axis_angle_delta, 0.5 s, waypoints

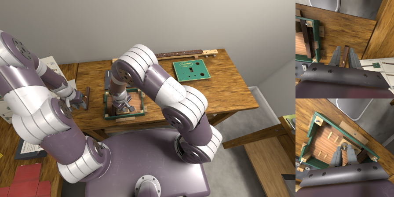R 343 85 67, 0 -1 -100, -71 70 0, 20. L 369 330 107, -1 -1 -100, 1 100 -1, 27. Base. Camera 7 -7 781, 47 -7 -88, -14 -99 0

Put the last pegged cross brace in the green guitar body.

right position: 0.1 -0.4 2.5; rotation: 0.83 -0.49 -0.28 0.1; gripper: 2.0
left position: 0.4 0.0 0.0; rotation: -0.02 0.02 1.00 5.1; gripper: 3.7
